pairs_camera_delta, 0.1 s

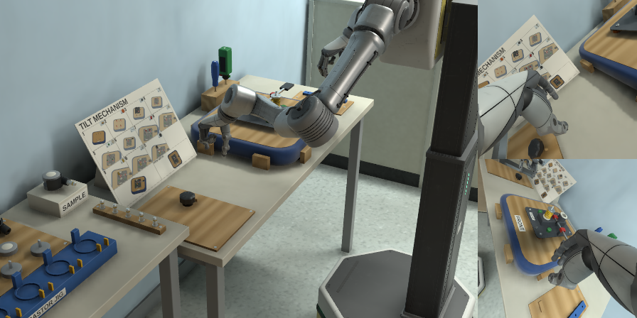R 352 -317 2546, 0 88 47, -98 9 -17, 26, tips 15 29 134, 26 72 136, 7 72 135, -11 43 71. L -74 -34 2152, 1 88 48, 80 28 -53, 35, tips 13 -15 134, 16 -86 135, 7 -47 80, -11 -43 71. Base. Camera 1116, 0 -88 -48

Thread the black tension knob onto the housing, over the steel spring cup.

R: position x=+0 y=+0 z=+0 grip=+1 thumb thumb_x=+0 thumb_y=-1 thumb_z=-1 index index_x=+0 index_y=+0 index_z=+0 middle middle_x=+0 middle_y=+0 middle_z=+0 ring ring_x=+0 ring_y=+0 ring_z=+0 | L: position x=-29 y=+32 z=-36 rotation rx=-0.1 ry=-3.0 rz=-1.8 thumb thumb_x=+0 thumb_y=+0 thumb_z=+0 index index_x=+0 index_y=+0 index_z=+0 middle middle_x=+0 middle_y=+0 middle_z=+0 ring ring_x=+0 ring_y=-1 ring_z=+0 | base forward=+0 left=+0 turn_left=+0.0
